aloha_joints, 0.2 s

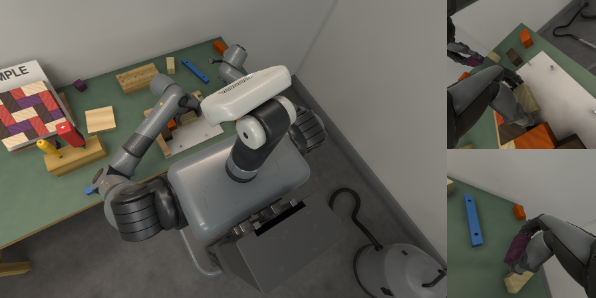R joints 13 42 -22 115 9 -90 64, 567 -307 94, 4 -2 -100, 85 -53 4, 67, tips 17 4 124, 27 88 125, 6 89 124, -13 41 59. L joints 34 23 -48 112 54 -85 -21, 441 -50 56, 0 16 -99, 0 99 16, 76, tips 16 -1 124, 28 -93 125, 6 -93 125, -13 -40 63. Torso joints 664. Base. Camera -43 147 905, 30 -28 -91, -49 -87 10
[0.587, 0.403, -0.833, 1.957, 0.937, -1.484, -0.360, 0.79, 0.016, -0.001, 0.124, 0.028, -0.093, 0.125, 0.006, -0.093, 0.125, -0.013, -0.040, 0.063, 0.229, 0.725, -0.379, 2.008, 0.157, -1.565, 1.122, 0.70, 0.017, 0.004, 0.124, 0.027, 0.088, 0.125, 0.006, 0.089, 0.124, -0.013, 0.041, 0.059, 0.664, 0.000, 0.000, 0.000]

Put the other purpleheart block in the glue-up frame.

[0.586, 0.437, -0.823, 1.983, 0.947, -1.519, -0.360, 0.79, 0.017, -0.001, 0.124, 0.028, -0.093, 0.125, 0.006, -0.093, 0.125, -0.013, -0.040, 0.065, 0.200, 0.754, -0.373, 2.091, 0.222, -1.530, 1.018, 0.55, 0.018, 0.018, 0.124, 0.027, 0.081, 0.125, 0.006, 0.081, 0.124, -0.013, 0.042, 0.057, 0.664, 0.000, 0.000, 0.000]
